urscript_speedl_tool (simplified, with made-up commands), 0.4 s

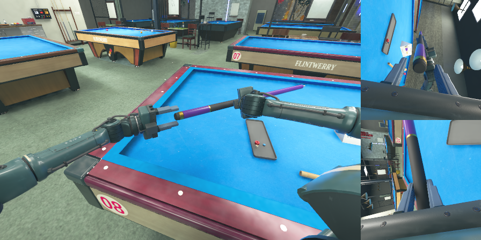R 266 316 575, 23 41 88, 19 87 -46, 25. L -20 310 450, 92 1 40, 3 -100 -2, 58. Base. Head -24 36. Camera 553, 0 59 81, 100 0 0

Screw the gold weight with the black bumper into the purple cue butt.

right: speedl(in_tool([0.000, -0.002, 0.000, 0.27, 0.01, 0.19]), a=5)
right: rq_move(254)
left: speedl(in_tool([0.000, 0.000, 0.000, 0.00, -0.01, -2.08]), a=5)
left: rq_move(121)
set_base([0.000, 0.000, 0.000])
set_head([0.00, 0.00])
